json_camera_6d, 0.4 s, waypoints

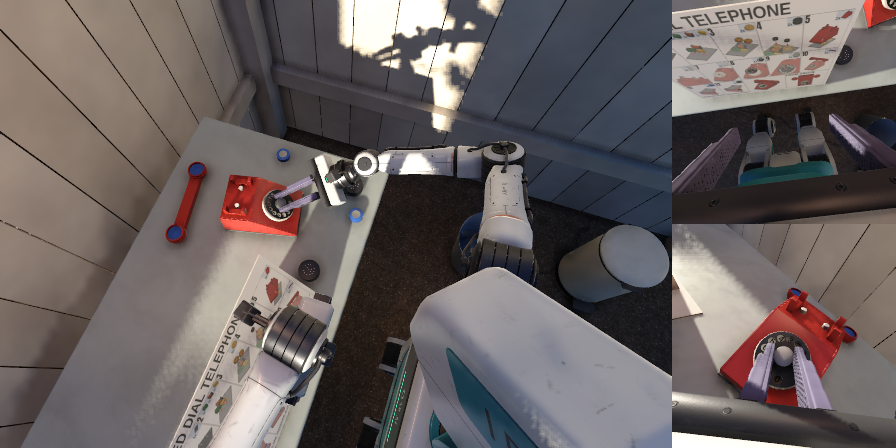R -143 -59 1066, -85 35 39, -34 -94 9, 27. L -45 225 707, 1 36 93, 33 -88 33, 128. Base. Camera 1058, -1 -36 -93
{"right": {"position": [-0.143, -0.059, 1.066], "rotation": [-0.397, 0.053, -0.916, -0.337, -0.937, 0.092], "gripper": 0.027}, "left": {"position": [-0.045, 0.225, 0.707], "rotation": [-0.945, -0.302, 0.125, 0.327, -0.884, 0.335], "gripper": 0.128}, "base": [0.000, 0.000, 0.000]}

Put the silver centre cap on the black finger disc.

{"right": {"position": [-0.145, -0.058, 1.070], "rotation": [-0.405, 0.051, -0.913, -0.336, -0.937, 0.096], "gripper": 0.000}, "left": {"position": [-0.047, 0.225, 0.707], "rotation": [-0.945, -0.301, 0.128, 0.327, -0.884, 0.335], "gripper": 0.128}, "base": [0.000, 0.000, 0.002]}
